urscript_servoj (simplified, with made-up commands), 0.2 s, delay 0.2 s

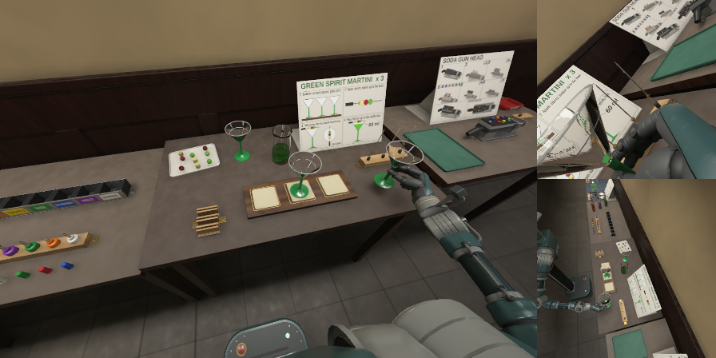R joints -35 50 29 94 11 5 130, 471 -546 933, 90 42 -14, 43 -90 0, 6, tips 14 34 125, 24 54 126, 6 56 125, -10 42 56, -22 42 51. Torso joints 696. Base. Head -13 49. Camera 126 -23 1414, 64 -14 -76, -22 -98 0
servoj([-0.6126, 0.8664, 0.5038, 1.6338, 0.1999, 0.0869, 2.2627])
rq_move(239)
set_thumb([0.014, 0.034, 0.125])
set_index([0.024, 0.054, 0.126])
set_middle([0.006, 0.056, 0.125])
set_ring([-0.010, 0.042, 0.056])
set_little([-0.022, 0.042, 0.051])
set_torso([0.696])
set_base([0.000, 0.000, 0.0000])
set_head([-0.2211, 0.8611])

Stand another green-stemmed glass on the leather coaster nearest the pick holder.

servoj([-0.4481, 0.6196, 0.4258, 1.9128, 0.0877, -0.2340, 2.1176])
rq_move(255)
set_thumb([0.017, 0.047, 0.121])
set_index([0.022, 0.048, 0.123])
set_middle([0.005, 0.050, 0.123])
set_little([-0.021, 0.042, 0.051])
set_base([0.000, 0.000, -0.0001])
set_head([-0.2228, 0.8598])
